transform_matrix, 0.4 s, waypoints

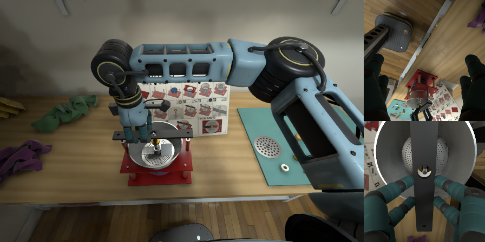R 396 64 1061, 1 -1 -100, -99 12 -1, 25, tips 19 -21 130, 19 21 130, -19 20 131, -19 -21 130. L 248 473 1161, 8 -22 -97, 93 36 0, 112, tips 19 66 131, 19 -66 131, -19 -66 131, -19 66 131. Base. Camera 129 -10 1410, 64 -11 -76, -16 -99 0
right matrix: -0.119 -0.993 0.007 0.396 -0.993 0.119 -0.013 0.064 0.012 -0.009 -1.000 1.061; gripper: 0.025; thumb: 0.019 -0.021 0.130; index: 0.019 0.021 0.130; middle: -0.019 0.020 0.131; ring: -0.019 -0.021 0.130
left matrix: -0.354 0.931 0.084 0.248 0.904 0.364 -0.223 0.473 -0.238 -0.003 -0.971 1.161; gripper: 0.112; thumb: 0.019 0.066 0.131; index: 0.019 -0.066 0.131; middle: -0.019 -0.066 0.131; ring: -0.019 0.066 0.131
base: 0.000 0.000 0.000

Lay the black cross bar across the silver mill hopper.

right matrix: -0.121 -0.993 0.006 0.394 -0.992 0.121 -0.022 0.063 0.021 -0.008 -1.000 1.059; gripper: 0.010; thumb: 0.019 -0.014 0.128; index: 0.019 0.009 0.127; middle: -0.019 0.008 0.127; ring: -0.019 -0.009 0.127
left matrix: -0.354 0.931 0.084 0.248 0.904 0.364 -0.223 0.473 -0.239 -0.003 -0.971 1.161
